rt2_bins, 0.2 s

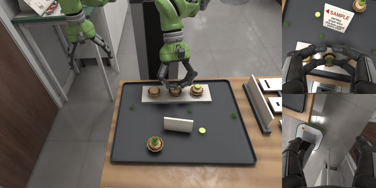R 400 -217 987, 0 0 -100, 42 -91 0, 126, tips 18 -74 147, 18 74 147, -18 74 147, -18 -74 147. L 508 110 946, 47 11 -88, 22 -97 -1, 9, tips 18 13 131, 18 -12 131, -18 -14 132, -18 14 132. Base. Camera 961 86 1413, -66 -15 -73, -12 99 -10

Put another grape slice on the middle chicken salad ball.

0 128 128 128 128 128 128 0 128 128 128 128 128 128 128 128 128 128 128 128 128 127 127 127 128 128 237 128 128 128 128 128 128 128 128 128 128 128 127 128 128 128
